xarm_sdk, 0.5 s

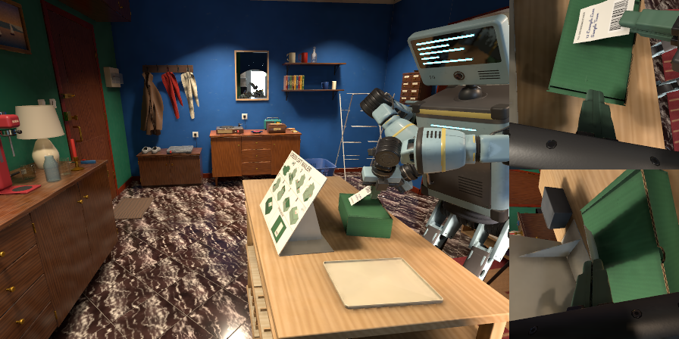R 413 -78 974, 43 -67 -60, -55 34 -77, 0. L 506 12 990, -27 -43 -86, -85 52 1, 0. Base. Camera 1234 716 1351, -35 -90 -28, -93 37 -1
right.set_servo_cartesian([413.4, -78.5, 974.4, -128.3, -12.7, -137.4])
right.set_gripper_position(2)
left.set_servo_cartesian([506.0, 12.3, 990.0, 179.7, -30.5, -121.1])
left.set_gripper_position(0)
base.move(0.0, 0.0, 0.0)

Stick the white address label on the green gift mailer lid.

right.set_servo_cartesian([399.0, -68.2, 926.9, -128.3, -12.6, -137.5])
right.set_gripper_position(3)
left.set_servo_cartesian([503.0, -100.5, 963.4, 179.6, -30.2, -121.7])
left.set_gripper_position(2)
base.move(0.0, -0.2, 0.0)
